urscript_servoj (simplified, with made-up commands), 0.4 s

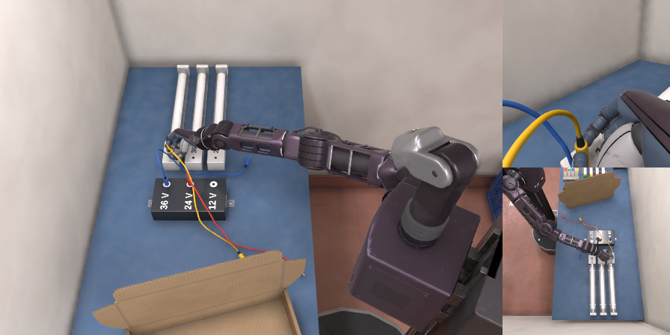R joints 56 17 -49 36 54 -21 53, 740 -140 59, 39 62 -68, 87 -50 4, 3, tips 15 26 91, 15 46 93, 6 38 53, -8 36 47, -19 36 43. Torso joints 655. Base. Camera 74 487 1211, 31 -50 -81, -86 -51 -1
servoj([0.9835, 0.3042, -0.8635, 0.6301, 0.9439, -0.3651, 0.9173])
rq_move(246)
set_thumb([0.015, 0.026, 0.091])
set_index([0.015, 0.046, 0.093])
set_middle([0.006, 0.038, 0.053])
set_ring([-0.008, 0.036, 0.047])
set_little([-0.019, 0.036, 0.043])
set_torso([0.655])
set_base([0.000, 0.000, 0.0000])

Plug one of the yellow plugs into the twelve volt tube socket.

servoj([0.9832, 0.2930, -0.8661, 0.6015, 0.9717, -0.3536, 0.8844])
rq_move(255)
set_thumb([0.018, 0.049, 0.078])
set_index([0.021, 0.025, 0.076])
set_middle([0.006, 0.037, 0.053])
set_little([-0.018, 0.035, 0.043])
